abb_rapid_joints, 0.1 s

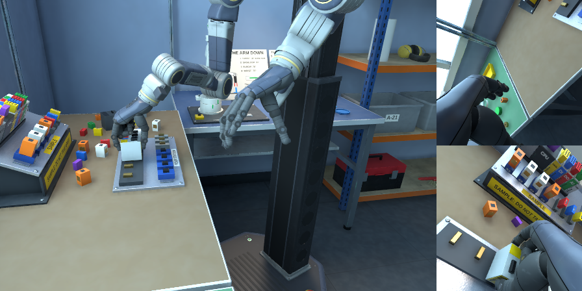R joints 8 7 -36 100 -24 -80 50, 458 -111 867, 1 1 -100, 93 -38 0, 31, tips 13 15 124, 14 77 125, 7 45 63, -10 43 56, -22 42 51. L joints -81 30 116 142 0 -93 -77, 341 280 1004, 15 36 -92, -92 38 0, 96, tips 15 12 123, 21 -106 124, 4 -106 125, -13 -107 122, -28 -104 102. Torso joints 658. Base. Camera 727 716 1244, -52 -75 -40, -83 56 3
T_ROB_R: MoveAbsJ [7.6,6.6,-35.8,99.5,-24.1,-80.2,49.9], vmax, fine, tool0;
T_ROB_R: g_MoveTo 31.4;
T_ROB_R: Set_thumb [12.7,14.7,124.1];
T_ROB_R: Set_index [14.0,76.8,125.0];
T_ROB_R: Set_middle [6.6,45.4,62.7];
T_ROB_R: Set_ring [-10.5,43.0,56.1];
T_ROB_R: Set_little [-22.0,41.8,50.8];
T_ROB_L: MoveAbsJ [-80.6,30.2,115.8,141.7,0.3,-93.1,-77.3], vmax, fine, tool0;
T_ROB_L: g_MoveTo 96.0;
T_ROB_L: Set_thumb [15.0,12.0,123.1];
T_ROB_L: Set_index [21.1,-105.7,124.2];
T_ROB_L: Set_middle [4.0,-106.2,125.3];
T_ROB_L: Set_ring [-12.5,-106.9,121.5];
T_ROB_L: Set_little [-28.1,-104.4,102.2];
Set_torso [657.8];
Set_base [0.0,0.0,0.0];

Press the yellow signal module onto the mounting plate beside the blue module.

T_ROB_R: MoveAbsJ [7.8,5.7,-35.6,97.3,-24.7,-77.6,50.7], vmax, fine, tool0;
T_ROB_R: g_MoveTo 16.4;
T_ROB_R: Set_thumb [16.5,51.9,113.3];
T_ROB_R: Set_index [19.3,40.2,113.2];
T_ROB_R: Set_middle [6.6,45.5,62.7];
T_ROB_R: Set_ring [-10.7,43.2,56.0];
T_ROB_R: Set_little [-21.6,41.8,50.7];
T_ROB_L: MoveAbsJ [-80.5,30.0,115.2,141.4,-0.1,-93.0,-77.0], vmax, fine, tool0;
